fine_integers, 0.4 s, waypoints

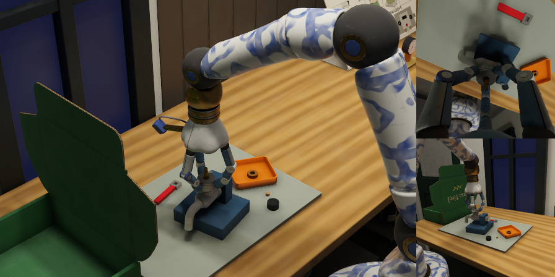R 503 -17 121, -1 -1 -100, -19 -98 1, 30, tips 0 -22 146, 21 12 145, -20 12 146. Base. Camera -108 898 957, 46 -69 -56, -84 -55 -1
50341,-1683,12066,31206,-3042,-149,2998,0,-2202,14566,2057,1218,14541,-1998,1152,14590,0,0,0

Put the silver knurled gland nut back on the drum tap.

50328,-1576,12038,27140,-15635,-75,1508,100,257,13302,-889,-585,12587,860,-598,12597,2,-78,-1
